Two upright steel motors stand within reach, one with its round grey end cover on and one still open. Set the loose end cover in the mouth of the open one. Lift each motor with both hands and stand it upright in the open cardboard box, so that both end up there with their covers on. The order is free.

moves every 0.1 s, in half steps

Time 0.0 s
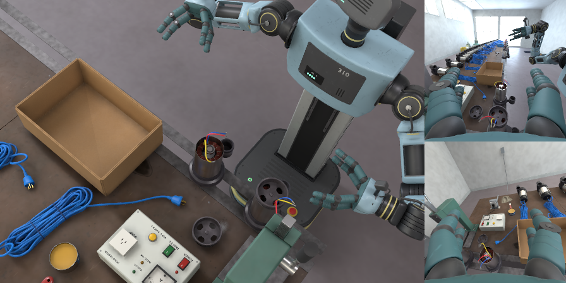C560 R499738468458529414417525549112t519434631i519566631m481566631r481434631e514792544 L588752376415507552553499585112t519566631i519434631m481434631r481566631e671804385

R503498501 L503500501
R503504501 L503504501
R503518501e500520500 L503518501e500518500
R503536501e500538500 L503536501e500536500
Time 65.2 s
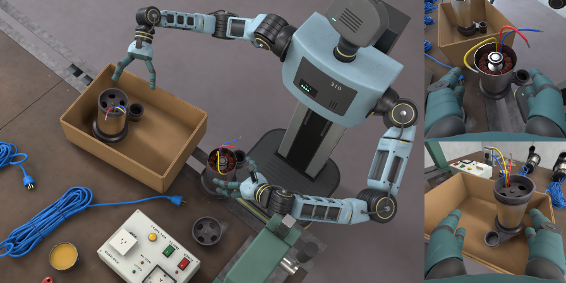C560 R462821492484549414401494516112t519436632i519564631m481564632r481436632e537824559 L541826410450557566580500560112t518564631i519436631m481436631r481564631e643812382

R627468456501474483500
R621472433501474489500
R614476418500476494500 L501500502
R609476410499478498500
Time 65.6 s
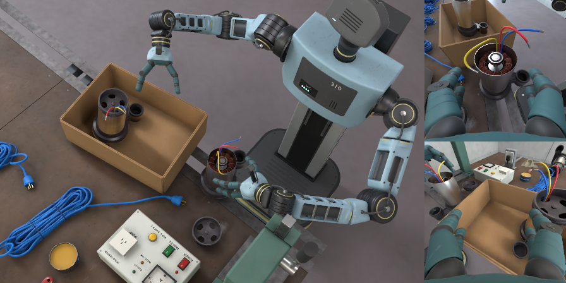C560 R481816481498550413400500502112t519436632i519564631m481564632r481436632e541826561 L541826411450556566580500561112t518564631i519436631m481436631r481564631e643812382

R606478406499478498500
R606478404499478498500
R606478404497478499500
R606478404498480501500 L503500501
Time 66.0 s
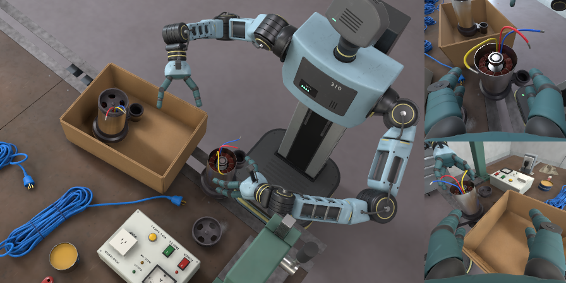C560 R499813464508550414400500491112t519436632i519564631m481564632r481436632e540826559 L540826411450556566580500561112t518564631i519436631m481436631r481564631e643812382

R606478404498480501500 L503500501503500501500
R606478404500480500500
R605480403499480498500
R604496405497482499500 L503500501500498500500
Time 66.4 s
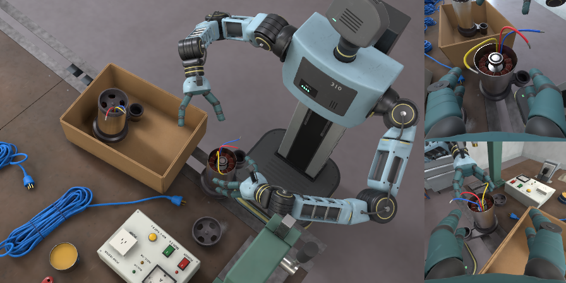C560 R516810447518550415402500480112t519436632i519564631m481564632r481436632e531821557 L540826411449555566579500561112t518564631i519436631m481436631r481564631e643812382

R598520413497486499500
R578562437498500501500
R556598459498514501500 L503498501
R537620479496524499500
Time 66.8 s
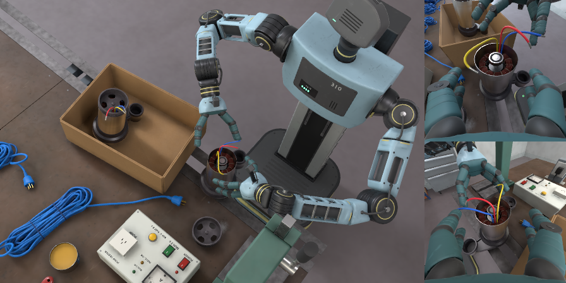C560 R528821436516550415402500481112t519436632i519564631m481564632r481436632e527818555 L540827411449556566579500561112t518564631i519436631m481436631r481564631e643812382

R528626489496526499500 L503498501501500502500
R522616495497524499500
R518602496500522500500 L503500501
R513580496500518500500
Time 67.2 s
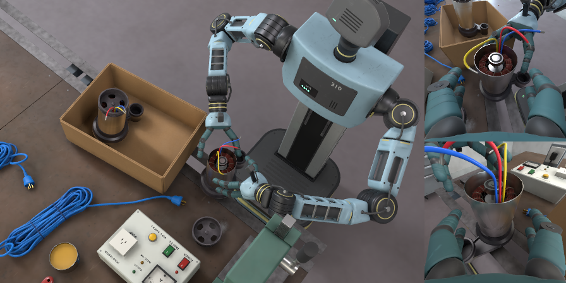C560 R531840435504548412400501495112t519436632i519564631m481564632r481436632e538826558 L540827411449555566579500561112t518564631i519436631m481436631r481564631e643813382

R510560497500512500500
R506536500
hold
hold
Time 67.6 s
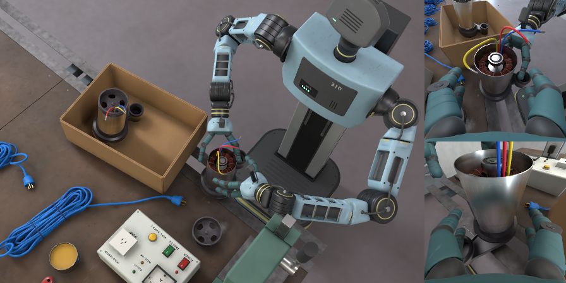C560 R531846435501548412400501499112t519436632i519564631m481564632r481436632e543829558 L540827411449555566579500561112t518564631i519436631m481436631r481564631e643813382

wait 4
R500500500500502500500
hold
hold
hold
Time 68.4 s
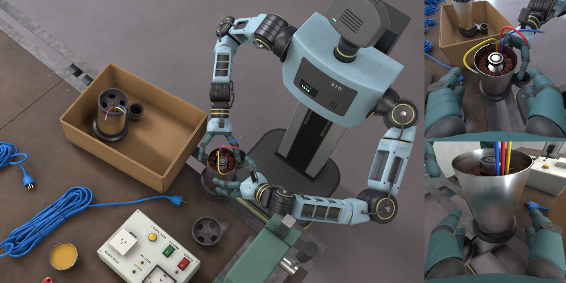C560 R531847435500548412400501500112t519436632i519564631m481564632r481436632e544830558 L540827411449555566579500561112t518564631i519436631m481436631r481564631e643813382

R503506489 L494510515
R503512478 L484520528
R505516469 L474530538
R504516467 L471532539
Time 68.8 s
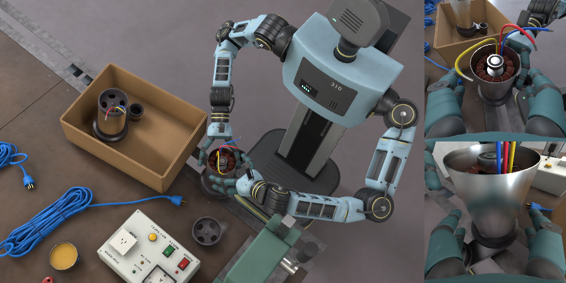C560 R531849431500548412400501500112t519436632i519564631m481564632r481436632e544832555 L537830415449555566579500561112t518564631i519436631m481436631r481564631e641814383

R503514472 L474528536
R503512476 L480522530
L489514518
L497506509
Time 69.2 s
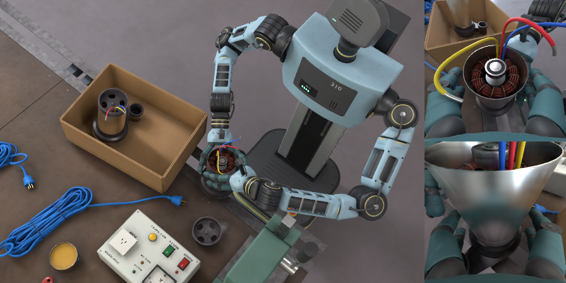C560 R531851427501548412400501500112t519436632i519564631m481564632r481436632e544835550 L534834420449555566579500561112t518564631i519436631m481436631r481564631e638816385

hold
R502498499
hold
hold
Rt500511500i500489500m500489500r500511500 Lt501488500i500512500m500511500r500488500
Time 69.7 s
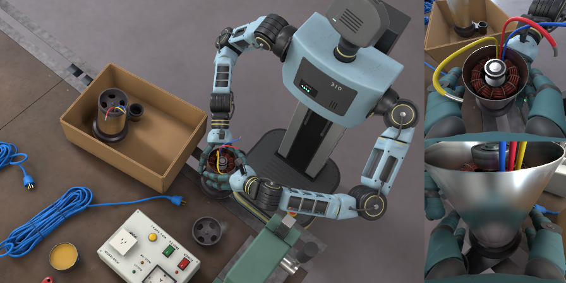C560 R531851427500548412400501500111t519437632i519564631m481563632r481437632e544836550 L534834420449555566579500561111t518564631i519437631m481436631r481564631e638816386

hold
Rt500510499i500489499m500490499r500510499 Lt500488500i500511500m500511500r500489500
Rt500509499i500490499m500491499r500509499 Lt500489500i500511500m500510500r500489500
Rt500497499i500489499m500490499r500510499 Lt500501500i500499500m500510500r500489500
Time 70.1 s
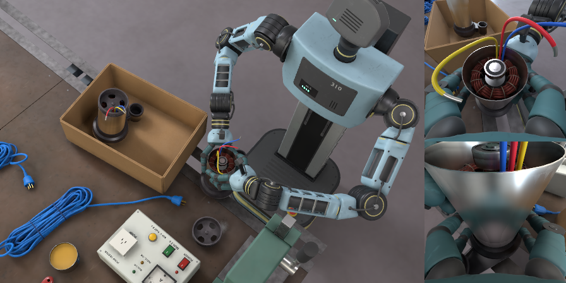C560 R531851427500548412400501500088t519448631i519552631m481550631r481450631e544836550 L534834420449555566579500561090t519552631i519446631m481450632r481549631e638816386

Rt500496500i500501500m500489500r500511500 Lm500510499r500489499
Rt500507501i500493501m500495501r500505501 Lt500493501i500509501m500505500r500494500
Rt500519501i500476501m500479500r500522500 Lt500481501i500526501m500521500r500478500
Rt500529499i500461496m500464496r500537496 Lt500471499i500541497m500536497r500463496
Rt500530498i500455493m500458492r500543493 Lt500469498i500545494m500541494r500458493
Rm500458492 Li500545494
